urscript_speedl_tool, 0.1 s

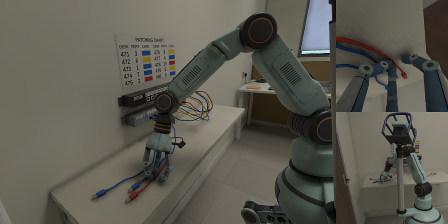R -72 395 481, -24 91 -34, -6 -36 -93, 15, tips 0 -8 146, 26 15 147, -7 5 147. Base. Camera 413, -2 33 94, 100 6 0

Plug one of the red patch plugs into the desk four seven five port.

speedl(in_tool([-0.029, 0.087, 0.025, -0.04, 0.00, -0.03]), a=5)
rq_move(229)
set_thumb([0.000, 0.000, 0.000])
set_index([0.000, 0.000, 0.000])
set_middle([0.000, 0.000, 0.000])
set_base([0.000, 0.000, 0.00])
